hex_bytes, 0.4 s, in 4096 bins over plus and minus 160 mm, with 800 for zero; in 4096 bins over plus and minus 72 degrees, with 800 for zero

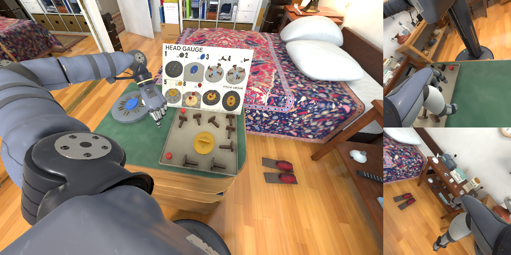R 476 260 163, 0 100 0, 97 0 23, 96, tips 15 -12 123, 21 106 124, 4 106 125, -13 107 122, -28 104 102. L -149 447 416, 0 100 0, -54 0 84, 40, tips 15 -9 124, 15 -84 126, 6 -44 74, -10 -41 66, -21 -39 59. Base. Camera 554, 0 77 64, 100 0 0

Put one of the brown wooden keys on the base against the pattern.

8008008008008008000008008008008008008008008008008008008008008008007182ED80C7FA807AC195D800800800800800800800800800800800800800800800800800800
